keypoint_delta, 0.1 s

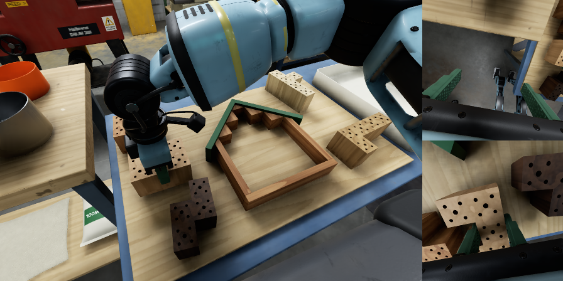R -108 361 232, 0 100 0, 36 0 -93, 41. L -348 189 87, 0 100 0, 94 0 35, 110. Base. Head -20 49. Camera 1218, 0 75 66, 100 0 0

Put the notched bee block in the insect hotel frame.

R514459504513501463487501539 L500500500
